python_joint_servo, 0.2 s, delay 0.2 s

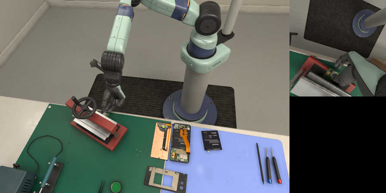R joints -136 -70 -99 93 101 -62 24, 645 56 35, 76 35 -55, -50 -23 -84, 23, tips 15 28 124, 23 65 125, 7 66 125, -10 40 66, -22 39 59. Camera 671 524 742, -24 -50 -83, -83 55 -9
arm.servo_j([-2.380, -1.224, -1.732, 1.626, 1.769, -1.080, 0.425])
arm.gripper.move(0.023)
arm.move_thumb(0.015, 0.028, 0.124)
arm.move_index(0.023, 0.065, 0.125)
arm.move_middle(0.007, 0.066, 0.125)
arm.move_ring(-0.010, 0.040, 0.066)
arm.move_little(-0.022, 0.039, 0.059)

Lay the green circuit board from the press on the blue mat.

arm.servo_j([-2.422, -1.239, -1.744, 1.572, 1.765, -1.085, 0.418])
arm.gripper.move(0.017)
arm.move_thumb(0.016, 0.034, 0.123)
arm.move_index(0.023, 0.064, 0.125)
arm.move_middle(0.007, 0.064, 0.125)
arm.move_ring(-0.010, 0.040, 0.065)
arm.move_little(-0.021, 0.039, 0.058)
